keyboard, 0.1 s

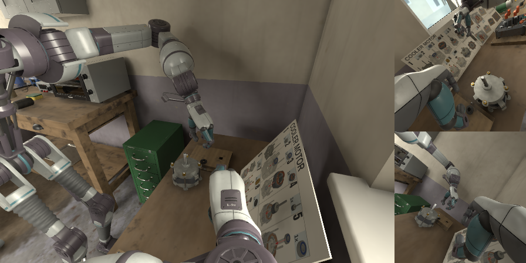R 46 365 295, 7 82 56, 10 -57 82, 19, tips 24 31 133, 25 86 135, 8 54 93. L -2 414 601, -1 100 0, -62 -1 79, 22, tips 24 -29 133, 25 -87 135, 8 -54 93. Base. Camera 535, -2 51 86, 100 4 0

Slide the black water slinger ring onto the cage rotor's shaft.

L> d2 f17 w1
